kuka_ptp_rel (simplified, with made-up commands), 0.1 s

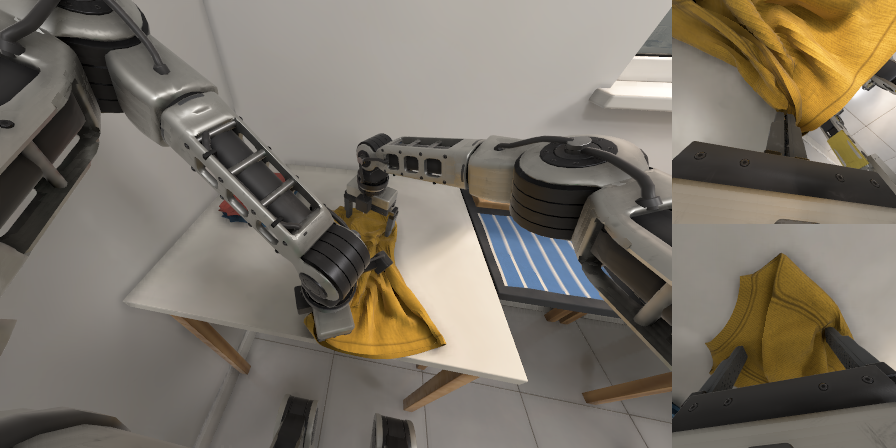R joints 89 -4 -113 46 -78 71 -105, 563 2 17, 8 -2 -100, -44 -90 -2, 110. L joints 111 12 -123 130 81 -65 50, 292 64 43, 18 12 -98, -90 -39 -21, 2. Torso joints 302. Base. Camera 120 14 438, 70 12 -70, 17 -99 0

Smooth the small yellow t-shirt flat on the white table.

L: PTP_REL {A1 -0.26, A2 2.13, A3 -0.37, A4 -0.23, A5 0.68, A6 0.41, A7 1.15}
L: GRIP(0.0)
